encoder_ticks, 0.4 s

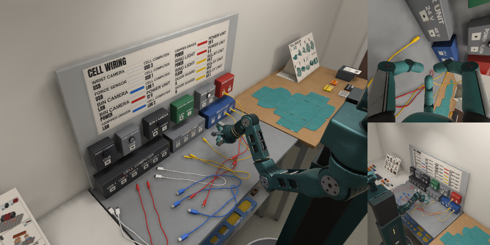R joints 112 38 98 25 -109 48, -114 -574 104, -36 -73 -58, -79 -9 60, 23, tips 0 -20 136, 17 10 136, -17 10 137. Torso joints 534. Base. Camera 787 -2 976, -58 -54 -61, -69 73 1
3322,2475,3162,2335,806,2595,23,0,-20,136,17,10,136,-17,10,137,534,0,0,2048

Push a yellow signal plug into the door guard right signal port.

3354,2461,3123,2512,998,2903,22,0,-19,136,17,10,136,-16,10,137,534,0,0,2048
